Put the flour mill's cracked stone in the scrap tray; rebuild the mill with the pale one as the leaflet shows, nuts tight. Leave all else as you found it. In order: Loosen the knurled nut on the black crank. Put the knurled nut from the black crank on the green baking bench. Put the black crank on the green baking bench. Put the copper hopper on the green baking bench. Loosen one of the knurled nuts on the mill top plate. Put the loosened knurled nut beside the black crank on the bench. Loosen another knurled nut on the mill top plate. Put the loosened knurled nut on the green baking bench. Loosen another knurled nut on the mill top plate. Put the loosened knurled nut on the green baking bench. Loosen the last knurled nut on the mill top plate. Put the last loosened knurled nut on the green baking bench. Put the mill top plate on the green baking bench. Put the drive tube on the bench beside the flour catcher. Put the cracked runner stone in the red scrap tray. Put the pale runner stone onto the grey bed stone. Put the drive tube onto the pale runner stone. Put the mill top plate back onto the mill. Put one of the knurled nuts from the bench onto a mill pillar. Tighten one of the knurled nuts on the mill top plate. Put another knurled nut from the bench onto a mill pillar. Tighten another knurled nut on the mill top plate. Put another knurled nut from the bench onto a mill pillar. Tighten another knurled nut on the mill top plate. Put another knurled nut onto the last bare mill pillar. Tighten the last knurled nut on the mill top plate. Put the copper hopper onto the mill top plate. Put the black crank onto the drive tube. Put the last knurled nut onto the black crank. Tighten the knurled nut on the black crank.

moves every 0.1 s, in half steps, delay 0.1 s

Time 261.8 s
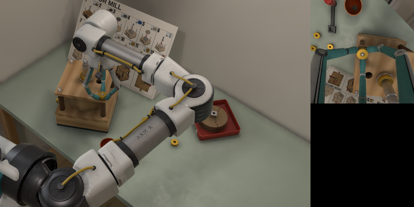C548 R476775504500600500420500561022t500483698i516509699m486510699e538702436

R498498499500650500500t500512497i484492494m514487494e492470497
R498496499500648500500
R498496499500648500500
R498498499500650500500e491472496
R498498499500650500500
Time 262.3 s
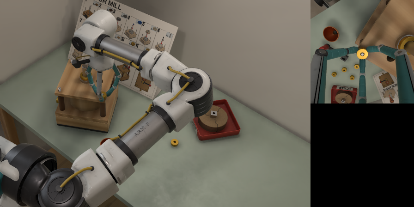C548 R476775504500600500519500598022t500483699i516509699m485509699e537696436

R498498499500650500500
R498498499500650500500e490472497
R498498499500650500500
R498496499500650500500e486464495
R498498499500624500500
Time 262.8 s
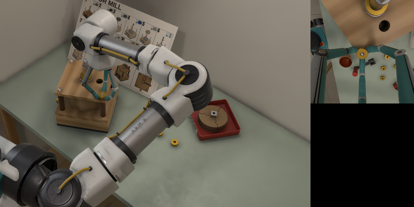C548 R476775504500600500597500525022t500482699i515508699m485509699e534689435

R498498499501576498500t500511496i485494495m512490495
Rt500510497i488495496m510491496
Rt500509498i490496497m509492497
hold
R497498498500500500500
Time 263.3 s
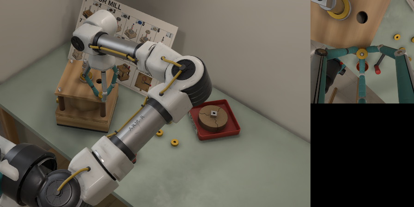C548 R476775504500600500595500470022t500482699i515508699m485508699e533685434

Rt500507498i492497497m507494497
Rt500502499i497499499m502498499
R498498499500494500500t500499500i501500500m499500500
R498498499500452500500t500499500i501501500m499501500
R497498500500404500500t500498500i501501500m498501500
R496498499500370500500t500498500i502501500m498501500e512530504
R497498500500356500500t500498500m498501500
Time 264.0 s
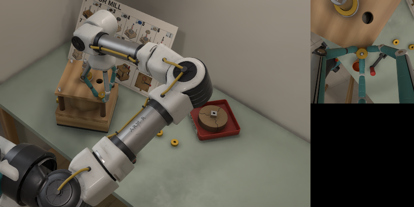C548 R476775504500600500600500494027t500480699i517510699m483509699e534687434

R496498499501352498500
R498498499501350498500i501501500m499501500e509538504
R498498499500350500500t500499500m499501500
R498498499500350500500m499501500e510532503
R496500499500352500500
